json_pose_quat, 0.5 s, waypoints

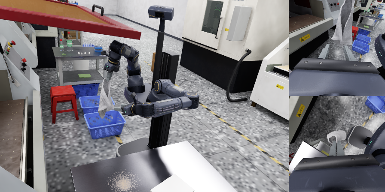R 489 140 1174, 13 -23 -97, -87 -50 0, 2. L 490 295 1042, 26 -91 -32, -96 -28 0, 48. Camera 1095 1296 1686, -56 -71 -43, -81 58 9
{"right": {"position": [0.489, 0.140, 1.174], "rotation": [0.068, 0.859, -0.495, 0.113], "gripper": 0.002}, "left": {"position": [0.490, 0.295, 1.042], "rotation": [0.350, 0.650, -0.488, 0.467], "gripper": 0.048}}

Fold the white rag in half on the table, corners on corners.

{"right": {"rotation": [0.068, 0.858, -0.496, 0.113], "gripper": 0.000}, "left": {"position": [0.491, 0.295, 1.042]}}
